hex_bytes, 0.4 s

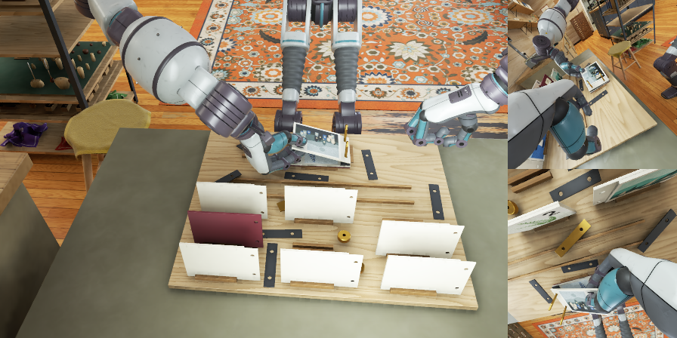R 62 709 790, 78 33 53, -33 94 -10, 4, tips 21 43 153, 30 68 154, 6 68 154. L 351 679 742, 0 100 1, 99 0 -11, 13, tips 24 -34 134, 26 -81 135, 9 -54 93. Base. Camera 772, -4 70 71, 100 5 0

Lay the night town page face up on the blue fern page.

7F181381665D82A705DB47FF7C180180086080180085B8004EB824A3A800800800E38800800800800800800800800800800800800
